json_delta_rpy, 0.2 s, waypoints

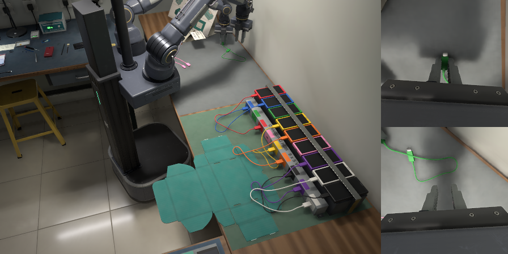R 596 -134 133, 0 0 -100, 35 -94 0, 26. L 642 59 13, 0 0 -100, 73 -69 0, 12. Base. Camera -502 -1251 998, 39 58 -71, 82 -57 -2

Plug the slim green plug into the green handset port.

{"right": {"position": {"x": 0.3, "y": 0.0, "z": -0.1}}, "left": {"position": {"x": -8.1, "y": -1.1, "z": 36.0}, "rotation": {"roll": 0.2, "pitch": -0.4, "yaw": 2.5}, "grip": 0.00}, "base": {"forward": -0.1, "left": 0.0, "turn_left": 0.0}}
